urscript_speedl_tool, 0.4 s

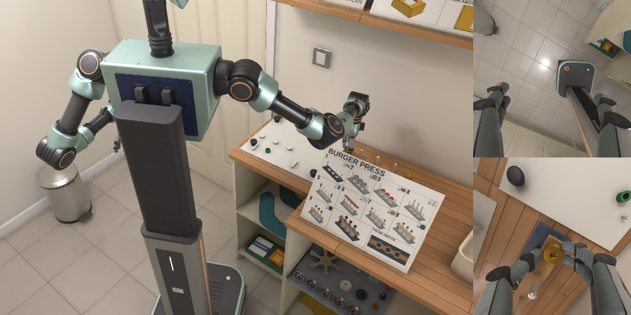R 440 1090 1275, 0 100 0, 10 0 100, 29, tips 0 -24 146, 12 23 147, -12 23 147. L -470 1077 1277, 0 100 0, 98 0 -22, 126, tips 0 75 145, 12 -74 147, -12 -74 147. Base. Camera 1203, -2 66 75, 100 3 0

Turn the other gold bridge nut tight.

speedl(in_tool([-0.004, 0.000, -0.001, 0.01, -0.02, -2.11]), a=5) # right
rq_move(196) # right
set_thumb([0.000, 0.000, 0.000]) # right
set_index([0.000, 0.000, 0.000]) # right
set_middle([0.000, 0.000, 0.000]) # right
speedl(in_tool([0.000, 0.000, 0.000, 0.00, 0.00, 0.00]), a=5) # left
rq_move(0) # left
set_thumb([0.000, 0.000, 0.000]) # left
set_index([0.000, 0.000, 0.000]) # left
set_middle([0.000, 0.000, 0.000]) # left
set_base([0.000, 0.000, 0.000])
